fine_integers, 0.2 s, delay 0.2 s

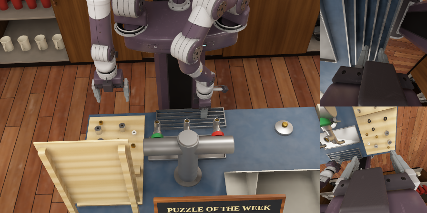R 322 -256 303, -1 0 -100, 0 -100 0, 94. L 172 94 13, -1 0 -100, -100 -1 1, 31. Base. Camera 1235 -33 1326, -64 -4 -76, 0 100 -5
32231,-25593,30290,-31406,-2,117,9400,17227,9445,1323,22268,-22130,-122,3134,0,0,0

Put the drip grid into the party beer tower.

32235,-25572,30290,-31413,-2,122,9400,17261,9426,583,22266,-22128,-118,3134,4,7,4
